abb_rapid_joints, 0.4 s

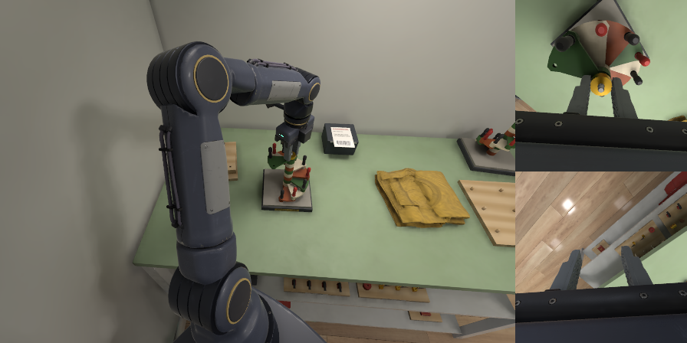R joints -14 10 -25 101 -17 67 -7, 406 -321 240, 0 0 -100, -6 100 0, 50. L joints 20 24 9 88 -26 66 -91, 477 359 192, 0 0 -100, 100 0 0, 26. Torso joints 498. Base. Head 45 49. Camera 28 55 728, 46 46 -76, 70 -71 0
T_ROB_R: MoveAbsJ [-13.9,10.2,-24.6,101.0,-16.7,67.1,-7.4], vmax, fine, tool0;
T_ROB_R: g_MoveTo 50.0;
T_ROB_L: MoveAbsJ [19.9,24.2,9.4,87.9,-25.8,66.2,-91.4], vmax, fine, tool0;
T_ROB_L: g_MoveTo 25.6;
Set_torso [498.0];
Set_base [0.0,0.0,0.0];
Set_head [44.8,49.2];

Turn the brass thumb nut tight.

T_ROB_L: MoveAbsJ [22.2,24.5,12.8,87.8,-27.5,66.9,-110.5], vmax, fine, tool0;
T_ROB_L: g_MoveTo 22.6;
Set_base [-0.1,0.0,0.0];
